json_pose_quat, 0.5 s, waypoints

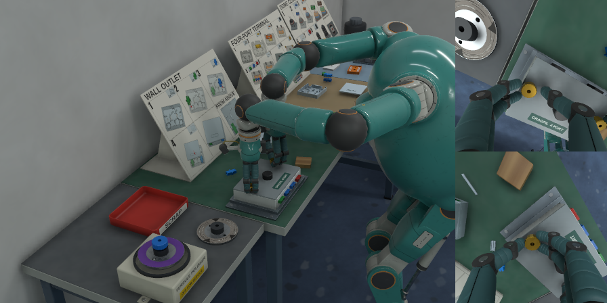R 423 211 69, 1 0 -100, -60 80 0, 17, tips 0 -18 145, 12 16 146, -12 17 147. L 468 354 70, 0 0 -100, 14 -99 0, 30, tips 0 24 146, 12 -23 147, -12 -23 147. Base. Camera 231 1688 955, 19 -85 -50, -98 -19 -5
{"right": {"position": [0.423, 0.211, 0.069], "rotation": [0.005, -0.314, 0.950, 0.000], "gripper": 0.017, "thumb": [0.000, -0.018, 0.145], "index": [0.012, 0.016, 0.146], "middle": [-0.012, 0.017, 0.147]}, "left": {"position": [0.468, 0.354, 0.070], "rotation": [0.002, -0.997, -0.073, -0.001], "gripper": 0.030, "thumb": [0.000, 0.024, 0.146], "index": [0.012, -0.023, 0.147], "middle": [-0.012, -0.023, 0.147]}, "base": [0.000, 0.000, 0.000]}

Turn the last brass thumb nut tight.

{"right": {"position": [0.421, 0.211, 0.069], "rotation": [0.008, 0.201, 0.979, 0.002], "gripper": 0.002, "thumb": [0.000, -0.007, 0.141], "index": [0.012, 0.008, 0.143], "middle": [-0.012, 0.007, 0.144]}, "left": {"position": [0.470, 0.356, 0.070], "rotation": [0.000, -0.829, -0.559, -0.004], "middle": [-0.012, -0.024, 0.147]}}
